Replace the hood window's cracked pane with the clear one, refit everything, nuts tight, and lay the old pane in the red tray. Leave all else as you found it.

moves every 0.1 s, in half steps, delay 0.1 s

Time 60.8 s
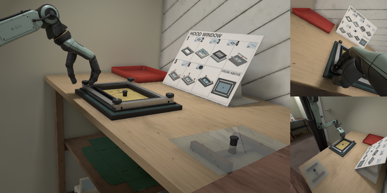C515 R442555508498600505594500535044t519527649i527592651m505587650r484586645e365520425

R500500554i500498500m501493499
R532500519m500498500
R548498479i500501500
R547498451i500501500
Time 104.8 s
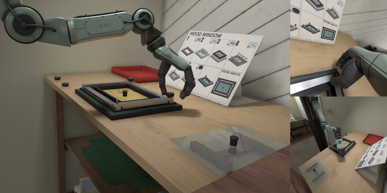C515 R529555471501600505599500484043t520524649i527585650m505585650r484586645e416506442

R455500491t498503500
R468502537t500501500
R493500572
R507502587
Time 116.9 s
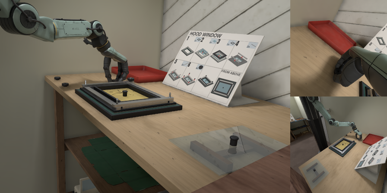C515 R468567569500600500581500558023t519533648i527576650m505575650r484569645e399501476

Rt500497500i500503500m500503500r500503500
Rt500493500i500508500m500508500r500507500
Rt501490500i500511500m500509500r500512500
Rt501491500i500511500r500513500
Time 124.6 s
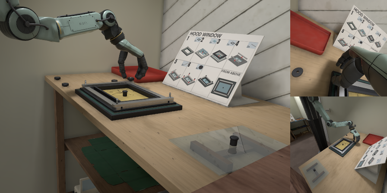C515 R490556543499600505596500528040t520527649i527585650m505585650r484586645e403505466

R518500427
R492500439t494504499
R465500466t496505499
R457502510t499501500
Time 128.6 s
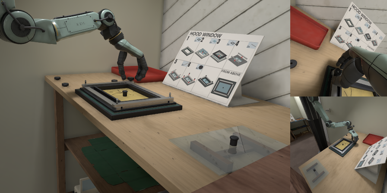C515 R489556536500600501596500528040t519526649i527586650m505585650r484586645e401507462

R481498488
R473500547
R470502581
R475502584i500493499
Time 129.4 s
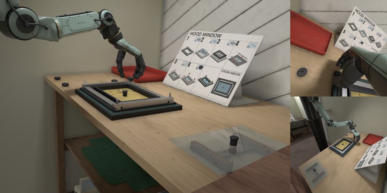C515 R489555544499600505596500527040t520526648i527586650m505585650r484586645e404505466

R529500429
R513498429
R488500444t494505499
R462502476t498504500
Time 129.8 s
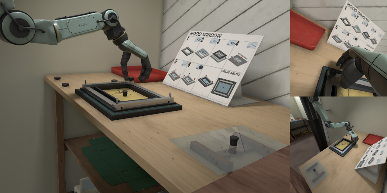C515 R492555530499600505596499527041t520525649i527585650m505585650r484586645e401509457

R456502520t500501500
R462500560
R470500581
R478502580i500495500
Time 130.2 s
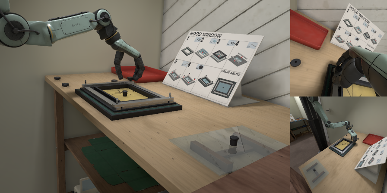C515 R484555540499600505596499527043t519527649i527586650m505590651r484586645e399509462

R505502551i500499500
R535500514
R549498475
R544500448
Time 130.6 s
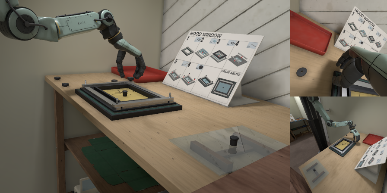C515 R488555546499600505596500527040t519527649i527585650m505585650r484586645e403505467

R529500431
R513498435
R493500475494500497500t497506499
R472504521488500497500t499504500
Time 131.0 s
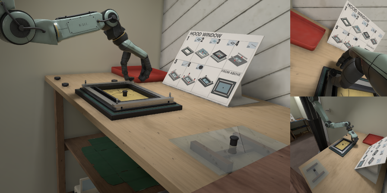C515 R492555533499600504596500527041t520526649i527585650m505585650r484586645e402508460

R475504528t500501500
R489502513
hold
R500498498
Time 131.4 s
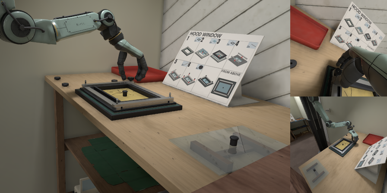C515 R489556537500600500596500527040t520527649i527585650m505585650r484586645e401507462

hold
hold
Rt500503500i500497500m500497500r500497500
Rt500505500i500495500m500495500r500495500
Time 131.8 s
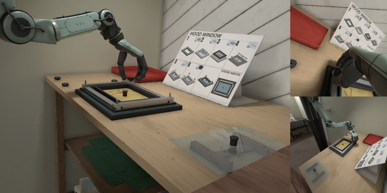C515 R489556537500600500596500527039t520527649i527585650m505585650r484586645e401507462

R500500500i500495500
Rt500504500i500495500m500495500r500495500
Rt500504500i500495500m500495500r500495500
Rt500504500i500495500m500495500r500495500
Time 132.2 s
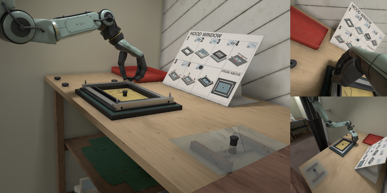C515 R489556537500600500596500527028t520532649i527579650m505579650r484580645e401507462

Rt500504500i500495500m500495500r500495500
Rt500499500i500495500m500495500r500495500
Rt500503499i500498499m500500499r500495500
Rt500508498i500498499m500500499
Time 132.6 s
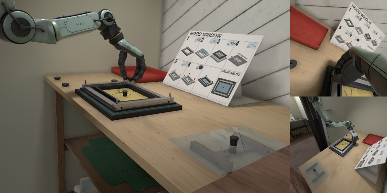C515 R489556537500600500596500527023t520533649i527574650m505575650r484573645e401507462

Rt500511497i500497498
Rm500498500
R500498500500486500500i500495499m500497499r500499500
R500498500500460500500t500506499
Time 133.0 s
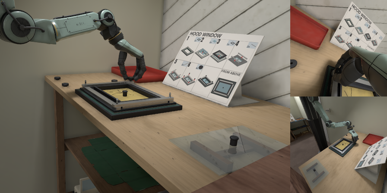C515 R489556537500600500595500531021t520536648i527575650m505576650r484571645e401508462

R502500498500444500500
R502498498500440500500t501508499
R500498498500440500500t501509498
R502498498502442500500
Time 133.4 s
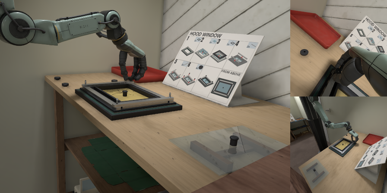C515 R489556537500600499576500565021t520535649i528574650m505575649r484570645e403508458

R502498498502442502500
R502498498502440502500
R502496500502440500500
R502484500500462500500
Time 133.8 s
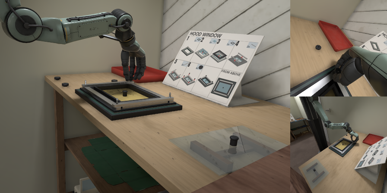C515 R488556536500600500534500594021t520535649i528574650m505575649r484570645e412505457

R502468502
R497456510
R488452521502504500500
R471470543500510500500
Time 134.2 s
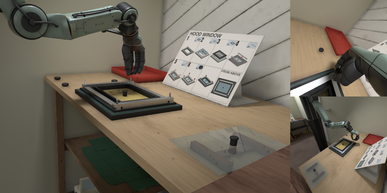C515 R488548538501600500530500595021t520535648i528574650m505576650r484570645e414503459

R457492566500514502500
R449500581500516500500
R445500587500516500500
R443498589500518500500
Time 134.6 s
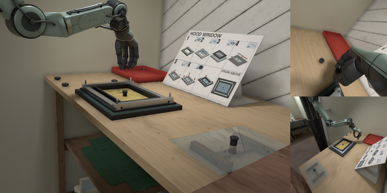C515 R477546555500600500541500591021t520535648i528574650m505576650r484570645e408503467

R445498587500518500500
R445500587500518498500
R445500587502518498500
R443500587502516500500
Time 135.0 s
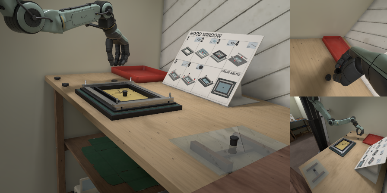C515 R466546572500600499553501585021t520535648i528574650m505576650r484570645e404500475

R445500587500516500500
R445508585500520498500
R448520579502520498500
R459540562502514498500
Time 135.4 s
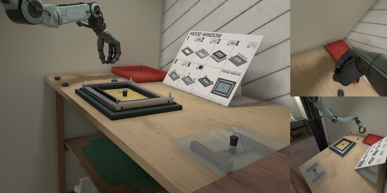C515 R453548594500600499565501576021t520535648i528574650m505576650r484570645e398491491

R474558542
R486566523502502500500
R495564510
R500552502
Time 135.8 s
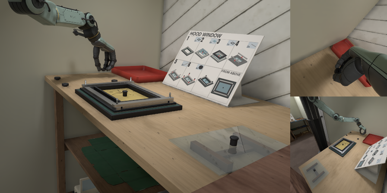C515 R449560600500600500568500573021t520535648i528574650m505576650r484570645e398485497

R502534498t499508498m501497499
R502518498
R502508498
hold
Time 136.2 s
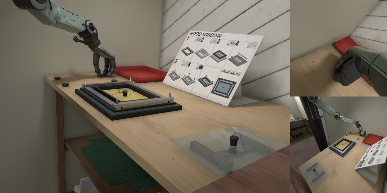C515 R449567601500600500568500574021t519535648i528574650m505576650r484570645e399481501

hold
R500502498t500504499i500498499m500498499
Rt500499500i500499500m500499500
Ri500501500m500501500r500501500
Rt500499500
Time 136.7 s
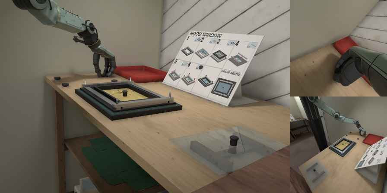C515 R449567600500600501568500574022t519535648i528575650m505576650r484570645e399481500

Rt500499500i500502500m500501500r500502500
Rm500502500r500502500
Rt500495500i500506500m500505500r500506500
Rt500491500i499511500m500507500r500511500
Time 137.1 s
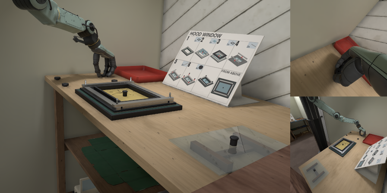C515 R449567600500600500568500574024t519534648i528576650m505578650r484572645e399481500

Rt500490500i499512500r500512500
Rt500492500i499509500
Ri500506500
Ri500503500
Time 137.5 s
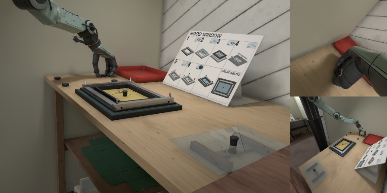C515 R449567600500600500568500574043t519524648i527588650m505585650r484585645e399481500

R500492500t500502500i500498500
R500476500t501504500i500499500m500499500
R500456498t501508500i500497500m500498500
R503440490t501509499i500497499m500497499
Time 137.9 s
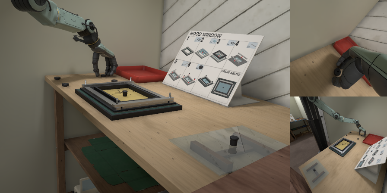C515 R449563600500600500568500574041t520526648i527588650m505584650r484586645e398485498

R506434483t500500501i500498500m500501500
R511440469i500498500
R519452450t499496501
R525464432
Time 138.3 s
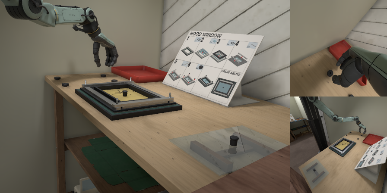C515 R450550595500600501568499574038t520528649i527585649m505584650r484586645e397493489

R531480417
R534494403
R536500399
R536500399
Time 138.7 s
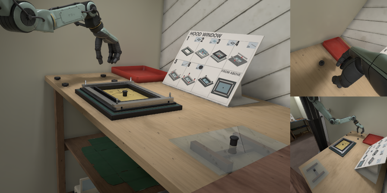C515 R456546578500600501568499574038t519527649i527584649m505585650r484586645e396501478

R536502399
R536502399
R536502399
R536502399498502500500
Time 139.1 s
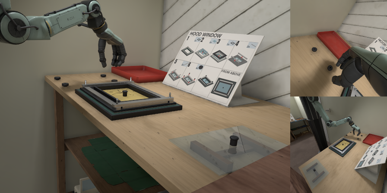C515 R464546553500600501568499574038t519527649i527584649m505585650r484586645e395510460

R536500399
R536500399
R536502399
R536502399
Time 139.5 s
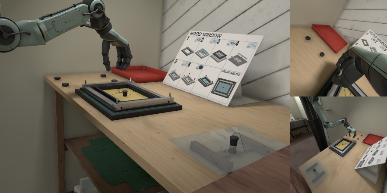C515 R471546534501600501568499573038t519527649i527584649m505585650r484586645e394514451

R536500399
R536500401
R534500401
R534504407
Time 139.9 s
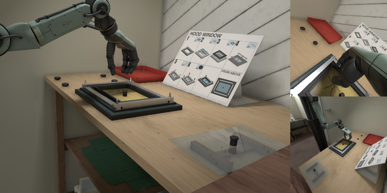C515 R480546508501600501568499573038t519527649i527584649m505585650r484586645e392516440

R528514422
R520524446
R511532473
R503532492
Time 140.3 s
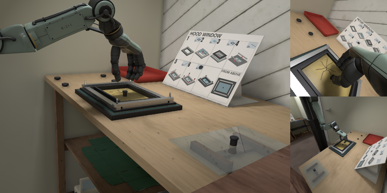C515 R485549494500600501568499573038t519527649i527584649m505585650r484586645e392517437

R500518498
hold
hold
hold
hold
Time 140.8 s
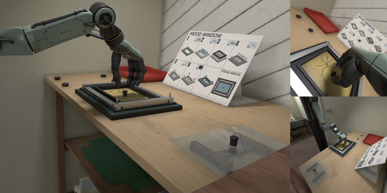C515 R485553493500600500568499573038t519527649i527584649m505585650r484586645e391517436

hold
hold
R500500498
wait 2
R500508500
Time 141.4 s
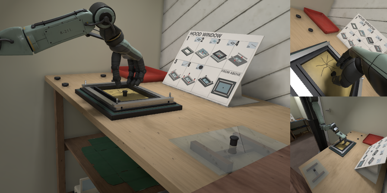C515 R485553492500600500568500573038t519527649i527584649m505585650r484586645e391517436

R500518500
R498528500
R500534500
R500530500
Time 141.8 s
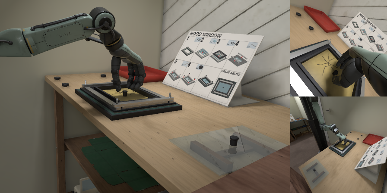C515 R485558492500600500568500573038t519527649i527584649m505585650r484586645e390517436

R500520500500500500500
R500512500
hold
hold
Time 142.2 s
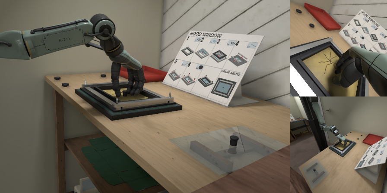C515 R485562492500600500568500573038t519527649i527584649m505585650r484586645e389517435

Rt500503500m500498500r500499500
Rt500506500i500497501m500495500r500495500
Rt500506500
Rt500506500i500496500m500495500r500495500
Rt500505500i500494500m500495500r500495500
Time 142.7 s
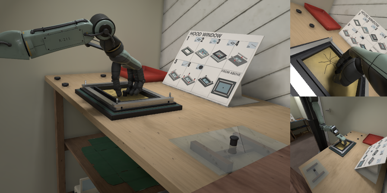C515 R485562492500600500568500573028t520534649i527581650m505580650r484581645e389517435

Rt500505500i500494500m500495500r500495500
Rt500505500i500495500m500495500r500495500
Rt500505500i500494500m500495500r500495500
Rt500505500i500494500m500495500r500495500
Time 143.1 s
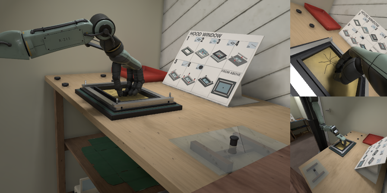C515 R485562492500600500568500573017t520539649i527575650m505574650r484575645e389517435

Rt500506500i500494500m500495500r500495500
R500500500t500501500i500493500m500495500r500495500
Ri500499499m500495500r500495500
Rt500510497i500494498m500498499r500494500
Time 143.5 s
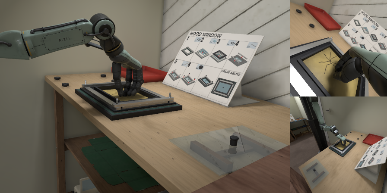C515 R485561492500600500568500573010t520540650i527570651m505569651r484569645e389517435

Rt501518495i500492497m500498498
Rt502524492i500488496m500496497
Rt502521493
R500498500i499487495m501493497r500499500
R500496500
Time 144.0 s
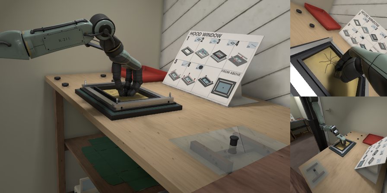C515 R485562492500600500568500573006t519544649i528569650m505569650r484564645e389518435

R502492500
R502486500
R500480500
R500476500
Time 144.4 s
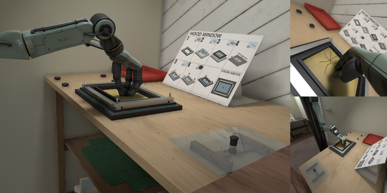C515 R485561492500600500568500573006t519544649i527569650m505569650r484563645e389518435

R500478500
R500474500
R500476500
hold
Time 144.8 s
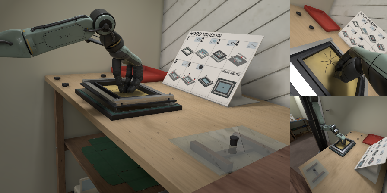C515 R485557492500600500568500573006t519544649i527569650m505569650r484563645e390517436

hold
hold
R498492500
R496490498
